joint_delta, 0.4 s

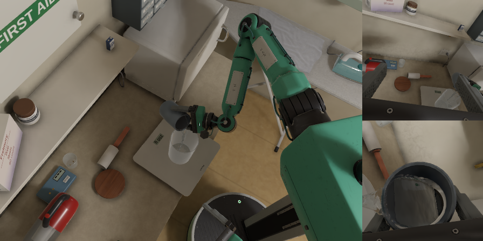R joints -30 80 -29 138 -38 -84 -139, 380 -464 253, 82 -48 -31, 13 -37 92, 81. L joints 84 46 -69 130 66 -42 -136, 507 -4 584, 43 -83 -35, -84 -51 18, 110. Torso joints 920. Camera 672 87 1399, -24 -41 -88, -95 27 13

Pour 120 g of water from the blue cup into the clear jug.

R506480492495470487477490
